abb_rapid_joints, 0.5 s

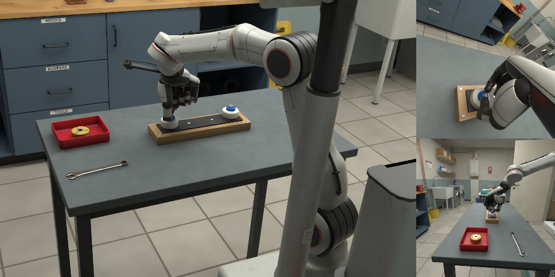R joints -20 17 93 -54 63 55, 682 129 68, -2 -1 -100, 83 -55 -1, 3, tips 24 48 154, 25 84 156, 9 62 98, -14 58 88, -31 56 79. Torso joints 376. Camera -655 622 791, 79 -37 -49, -39 -92 6
MoveAbsJ [-20.3,16.5,93.5,-54.3,62.8,54.8], vmax, fine, tool0;
g_MoveTo 3.1;
Set_thumb [24.2,48.5,154.4];
Set_index [25.4,83.7,156.0];
Set_middle [9.3,62.0,98.4];
Set_ring [-13.7,58.0,87.9];
Set_little [-30.6,56.2,79.3];
Set_torso [376.3];

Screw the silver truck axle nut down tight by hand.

MoveAbsJ [-17.2,12.7,98.5,-44.9,48.9,42.0], vmax, fine, tool0;
g_MoveTo 2.7;
Set_thumb [24.3,48.5,154.4];
Set_index [25.1,83.9,156.0];
Set_middle [8.4,62.1,105.2];
Set_ring [-13.7,57.4,92.2];
Set_little [-30.3,54.9,83.7];
